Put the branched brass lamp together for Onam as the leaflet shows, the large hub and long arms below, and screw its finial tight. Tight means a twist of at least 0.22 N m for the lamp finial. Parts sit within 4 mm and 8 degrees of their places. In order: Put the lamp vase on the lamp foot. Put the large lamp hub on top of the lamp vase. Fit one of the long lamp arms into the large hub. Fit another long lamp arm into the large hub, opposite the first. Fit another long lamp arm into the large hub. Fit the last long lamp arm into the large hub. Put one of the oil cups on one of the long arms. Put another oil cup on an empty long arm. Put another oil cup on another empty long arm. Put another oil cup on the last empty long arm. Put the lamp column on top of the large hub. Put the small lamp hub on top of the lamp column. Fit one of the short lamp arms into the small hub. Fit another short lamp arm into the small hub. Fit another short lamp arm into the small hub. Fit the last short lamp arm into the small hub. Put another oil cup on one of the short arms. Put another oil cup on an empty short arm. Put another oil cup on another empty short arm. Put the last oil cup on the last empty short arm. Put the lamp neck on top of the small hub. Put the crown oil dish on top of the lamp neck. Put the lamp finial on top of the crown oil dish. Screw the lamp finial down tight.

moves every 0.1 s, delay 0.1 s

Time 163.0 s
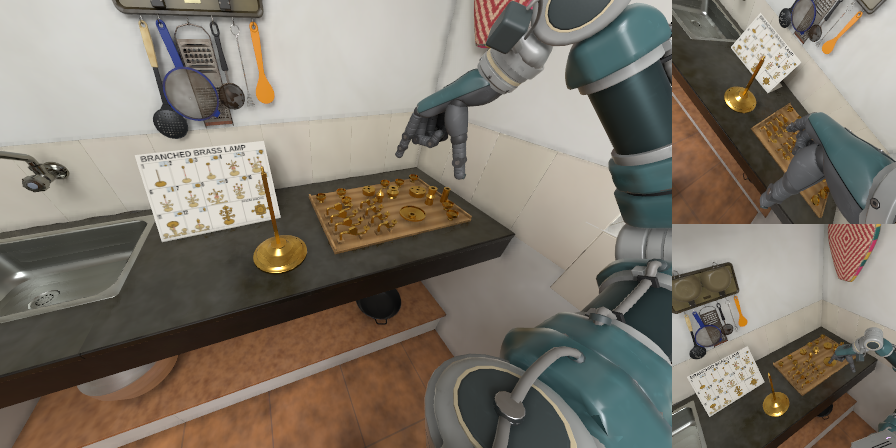C538 R540537345500600499436500577072t515488623i516605624m506544575r490540566l479539560e603547296 E460538

R499477499e500479500
R499478499e501478498
R499477498e501478498
R498479499e502478496
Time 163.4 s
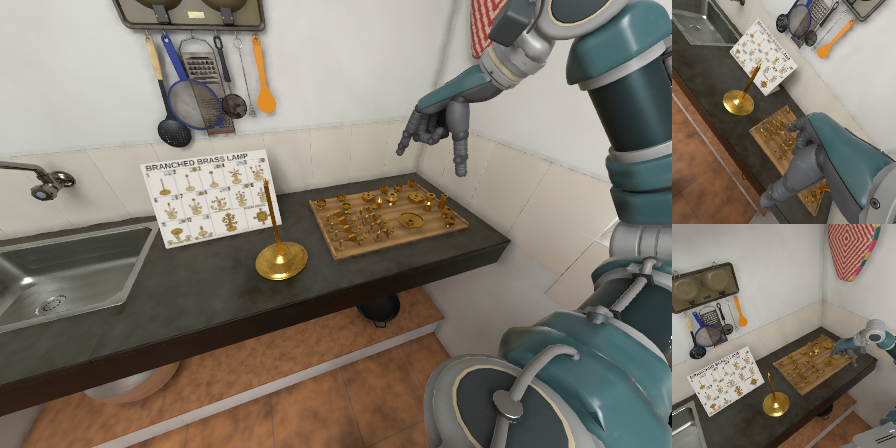C538 R540537345500600499436500577072t515488623i516605624m506544575r490540566l479539560e603548296 E460538

R498479499e501479498
R499479499e501480499
R499477499e501478498
R499478499e502478496
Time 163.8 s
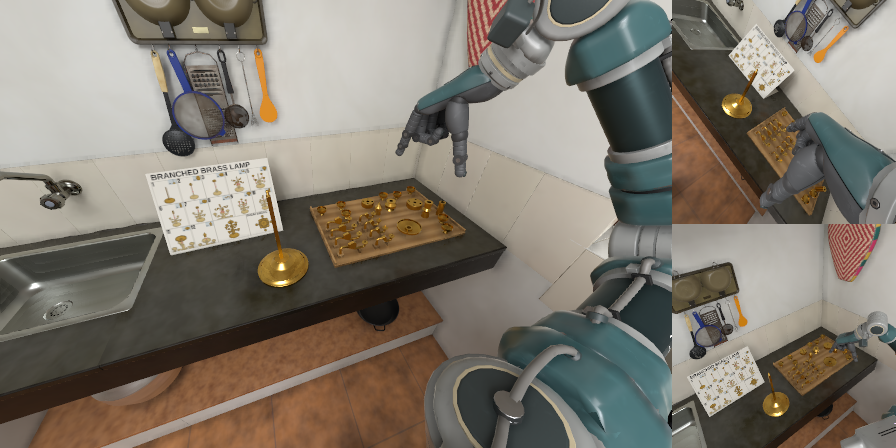C538 R539537345500600499436500577072t515488623i516605624m506544575r490540566l479539560e603548296 E460538

R499480498e502480497
R499478498e501479498
R499478499e502479497
R499478499e501478498
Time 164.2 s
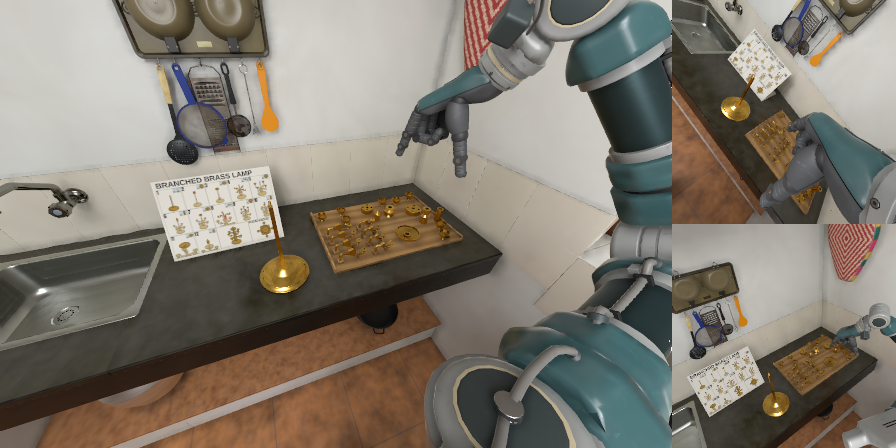C538 R540537345500600499436500577072t515488623i516605624m506544575r490540566l479539560e603547296 E460538

R498477499e501478498
R498479499e501479498
R499481499e503480495
R499485498e505480491
